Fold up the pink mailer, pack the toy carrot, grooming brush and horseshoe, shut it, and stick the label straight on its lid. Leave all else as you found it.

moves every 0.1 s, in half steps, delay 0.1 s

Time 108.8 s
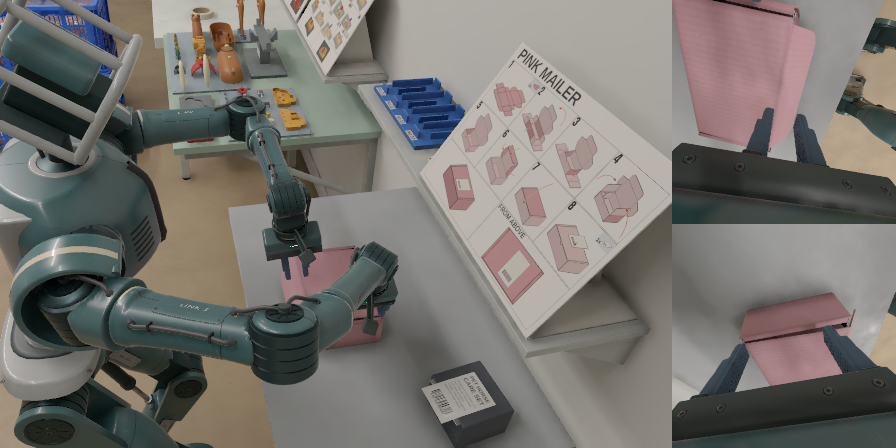C540 R523723444493596529403500475096e492647366 L491715466511598515402514486022e460660529

R496500497497502499500 L480498513535548484500
R496502497497502499500e499492503 L480500513535548484500
R496502497497502499500 L481500510535548484500
R495506498 L480506508535548484500
R496506497497500499500 L482512509535546484500
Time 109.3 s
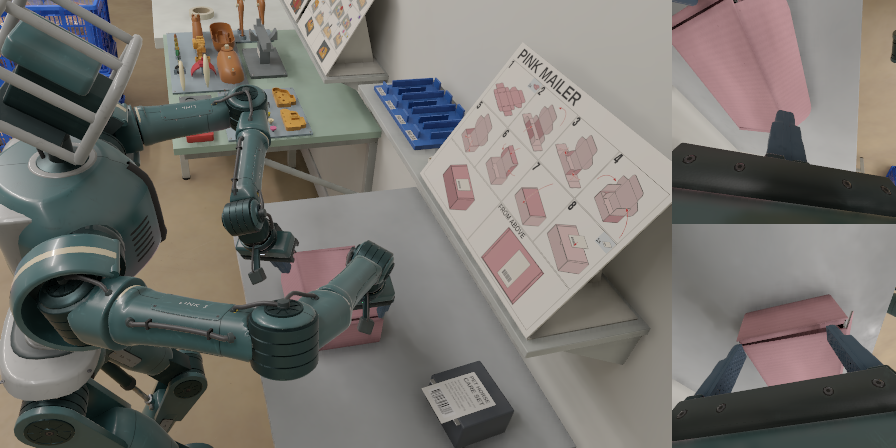C540 R522724444494596526403500477100e492645366 L486715469537587533410526534000e462652525

R497506499 L483522507535546484500
R498506501 L484532504534548482500
R500508500 L485550501535548484500
R499508498 L488564499535548484500
R500506500 L488570499535548484500
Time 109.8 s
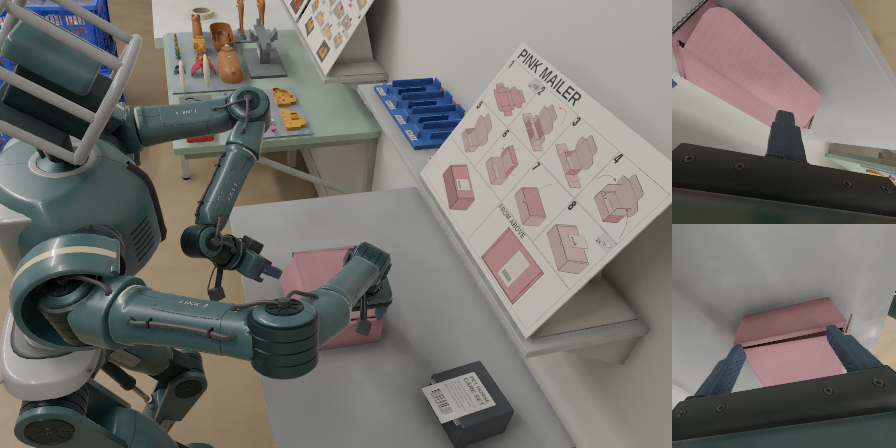C540 R521725443494597525403500477100e492645366 L481724471568565535441519579000e465652512

R500506500 L490572498533546485500
R500508500e501502502 L504576500529542487500e506548452
R500510500 L520574503524536490500e498566483
R500522500 L521550505514520493500e498550513
R500534500 L516520505e498524526
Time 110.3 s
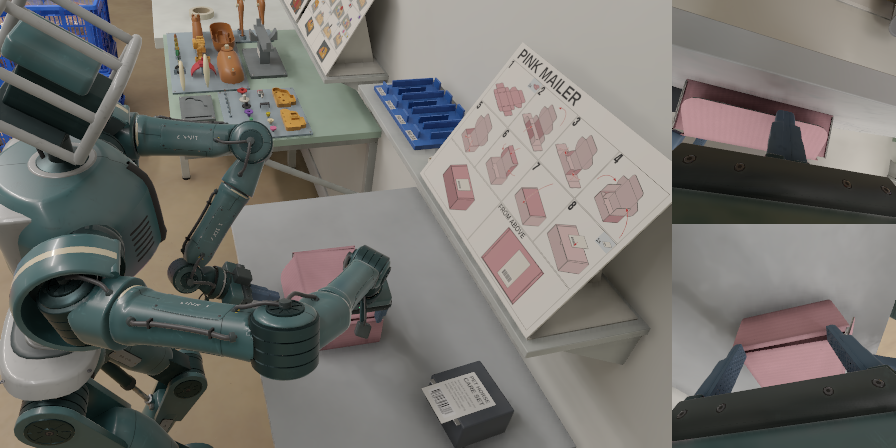C540 R521727443494597525403500477100e492646367 L482741471585548522474502597000e466662503

R500528500 L526502507500502500500e495508534
L539498509e494504539
L529474507e497482533
L504446500e500462521
L495428498
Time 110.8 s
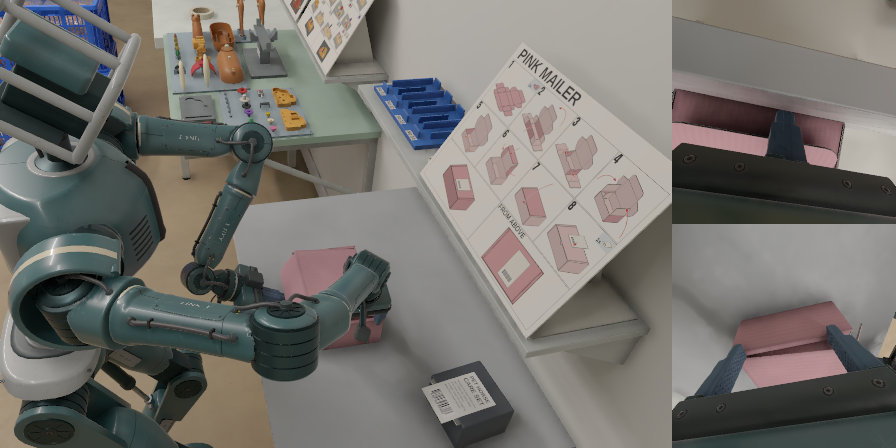C540 R521729444494596526403500477100e492647367 L488741472586547520477500597000e465664511

L500424500
L508424503
L515424503
L522426504
L528428506
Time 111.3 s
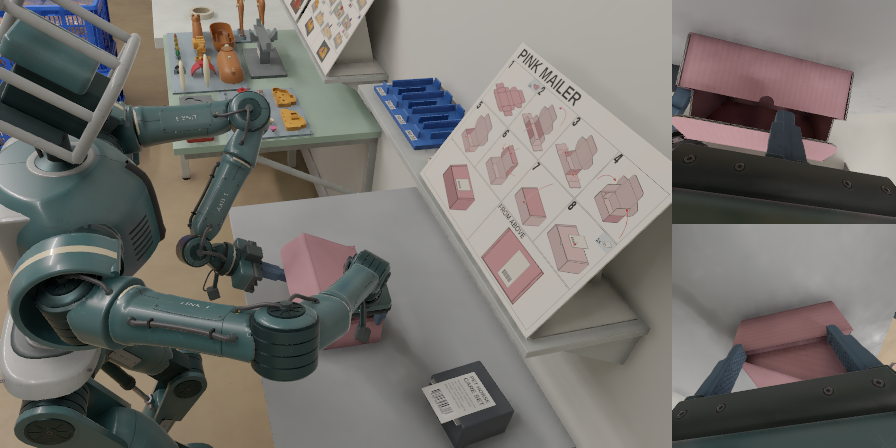C540 R521729444494596526403500477100e492647367 L489720472586547520477500597000e463646518

L531434508
L526440507498498501520
L490454498491488505500
L453466493482474509500
L454468495473462517500e498500505
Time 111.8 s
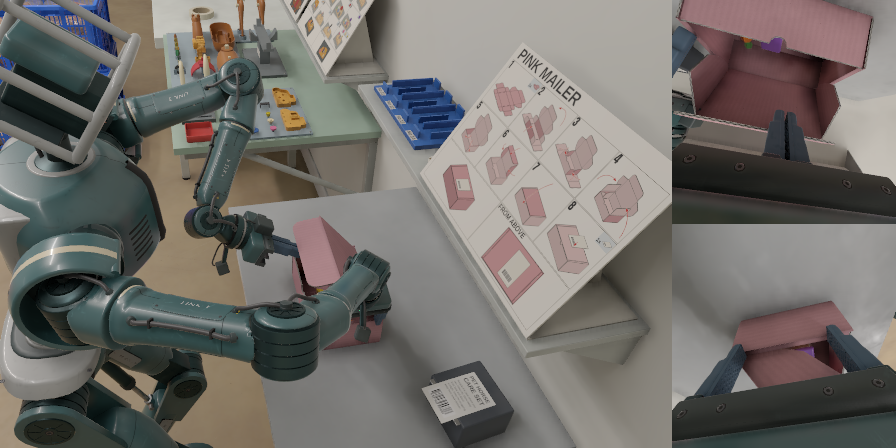C540 R521729444494596526403500477100e492647367 L492705473585549522474502597006e460637523

L479462502466454520500e488478507
L497458506464448521500e484472517
L500460504463448524500e482468516
L505466504463448524500e482472521
L515474503462450522500e486488521
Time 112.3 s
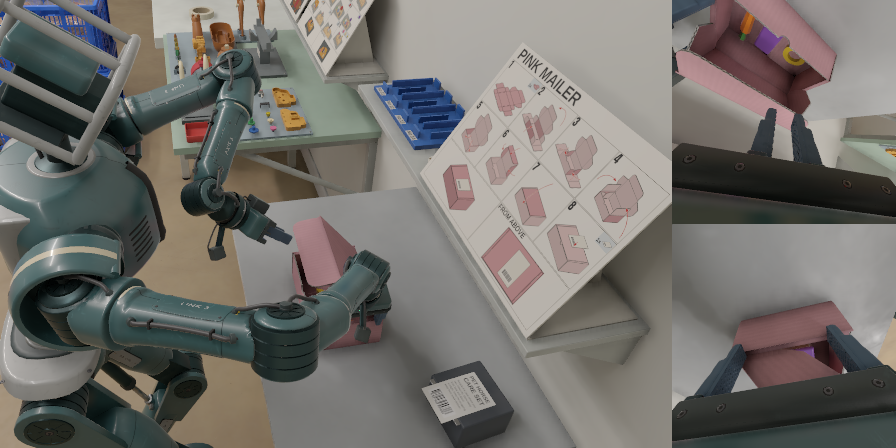C540 R521729444494596526403500477100e492647367 L485695473562571534437519575020e457633526

L529486503464450521500
L541498501464450521500
L551508498462448522500
L555512498462450522500
L557512497464450521500
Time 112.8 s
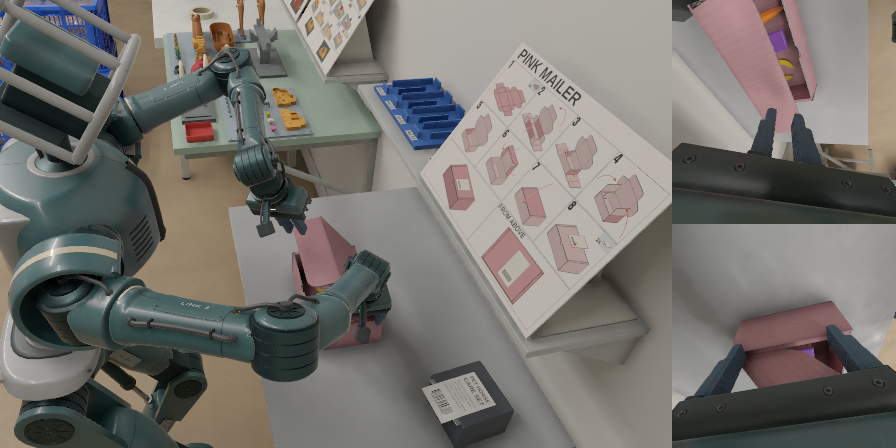C540 R521729444494596526403500477100e492647367 L494692473526593526405520525020e457637531

L559510496464450521500
L558510494464450521500
L554510496466454520500
L537506497477470512500
hold
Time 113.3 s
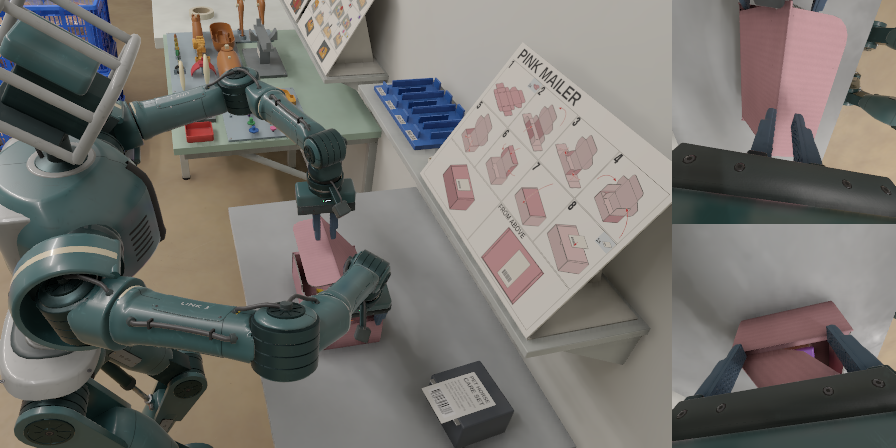C540 R521729444494596526403500477100e492647367 L508694472500600501402501479020e459646529

hold
L503502501
hold
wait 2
L504502500
hold
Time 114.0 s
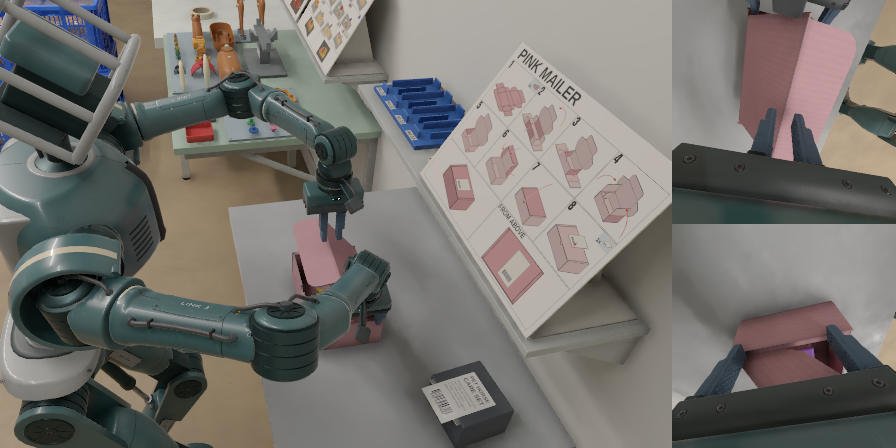C540 R521729444494596526403500477100e492647367 L508694472501600500403500477020e459646529

hold
hold
R501532497 L496530497
R501540497 L491554496e499516507
R501542497 L486556496e499516507
L489538497501500502507e497516508
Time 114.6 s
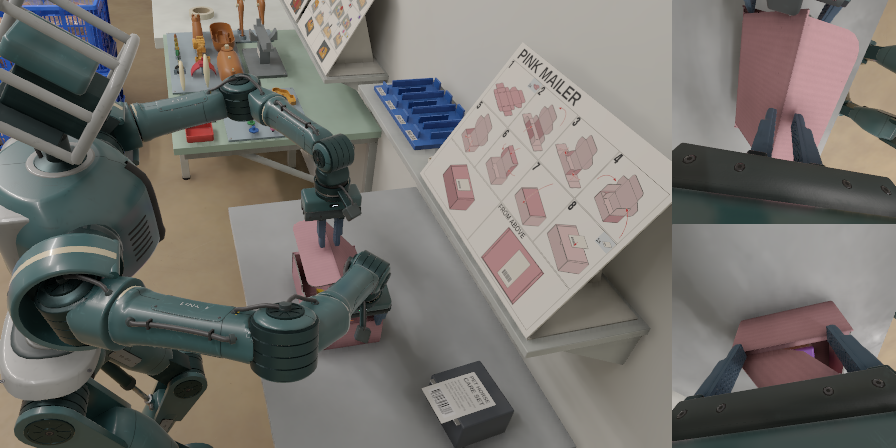C540 R521729444494596527403500477100e492648367 L507699471501600500403501477020e459648529

L490532498e497514508
L492530497498500501509
L493530499
L496528497500500500512
L500526500
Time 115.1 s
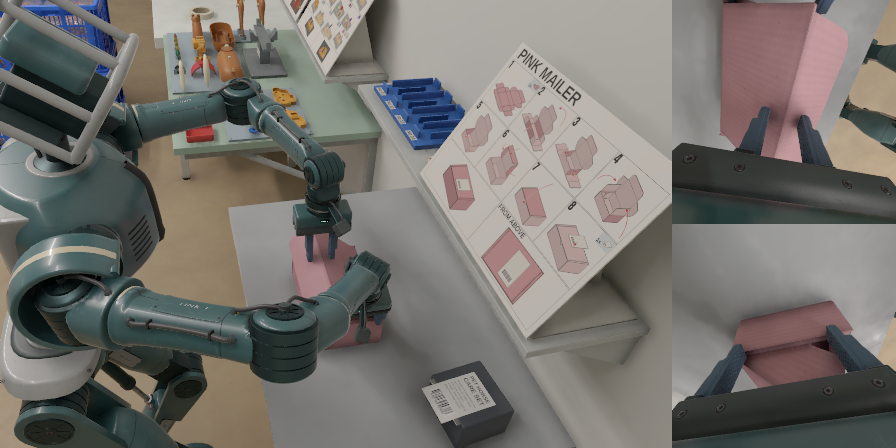C540 R521729444494596527403500477100e492648367 L503707470500600499403500477035e459652531

L500524500502500499514
L505518502504500486500
L510512502507500471490
L513506502507500462500
L511508503509500461500
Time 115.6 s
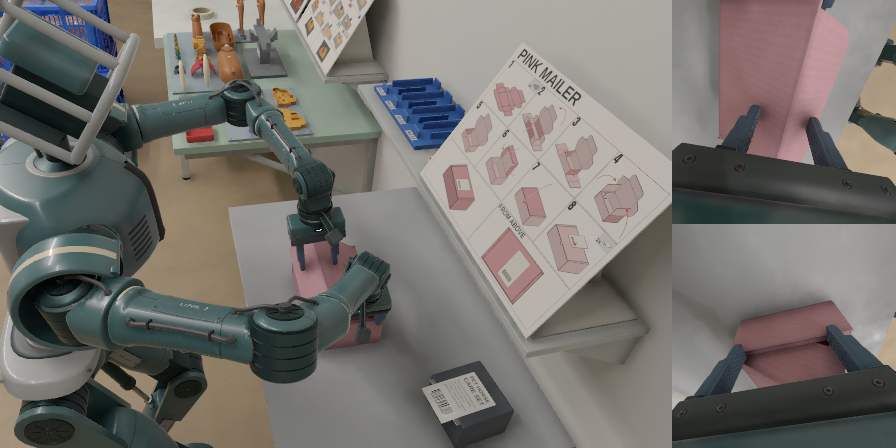C540 R521729444493596527403500477100e492648367 L503712470515599504404516477049e458652534

L505514502509500466500
L503522501507500471500
L502526499505500479500
L502524499504500486500
L503516501503500492497
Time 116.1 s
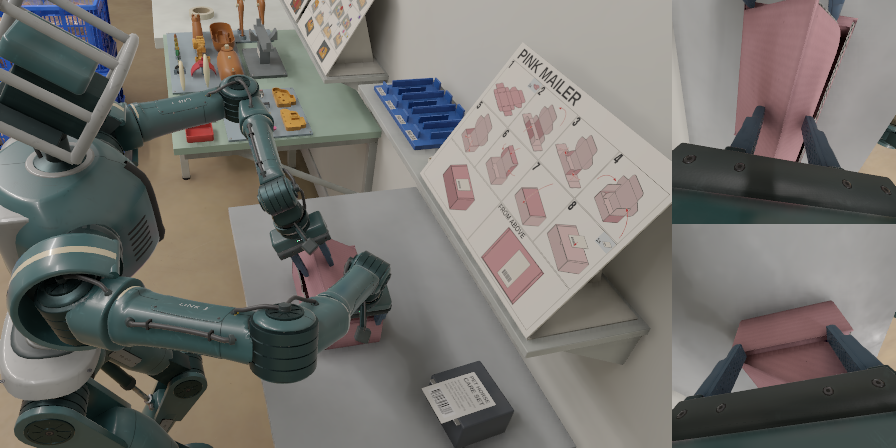C540 R521729444494596527403500477100e492648367 L503715470540591509411541479046e457652535

L504510500501500497509
hold
L505504502
hold
hold
L508506503
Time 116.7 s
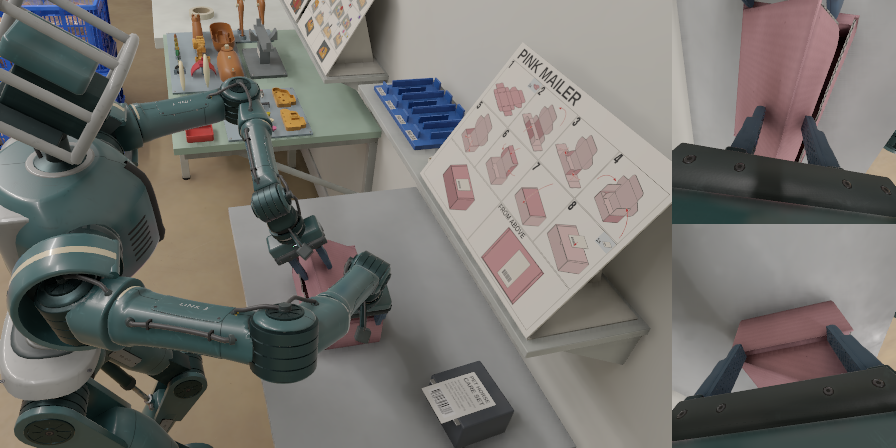C540 R521729444494596527403500477100e492648367 L503717470543590510413544479046e457653535

L511510503500500500500
L510514502502500495500e500498500
L505516502503502492500
L502516499
L500516500498500501497
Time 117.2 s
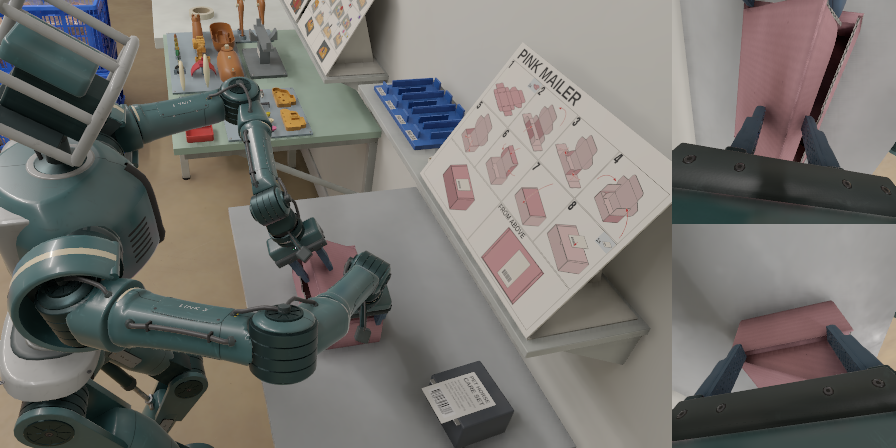C540 R521729444493596527403500477100e492649366 L503718470546588511414548480046e457653535

L498520501498500505508
L497520499498500510500
L497518499496500518500
L497516499493500526500
L497514499492500531500
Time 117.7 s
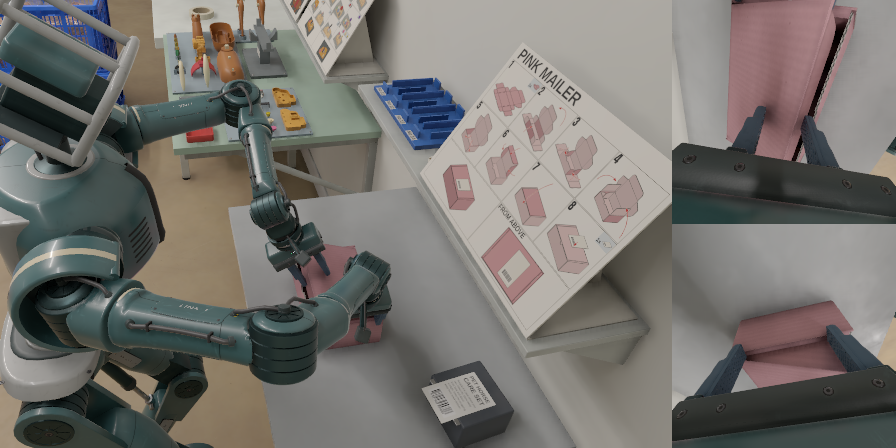C540 R521729444494596527403500477100e492648367 L502722470541590510412543479044e458655535

L495516498493500531506
L495518498493500529500
L497518499493500529500
L500516500493500529500
L500516500495500525500
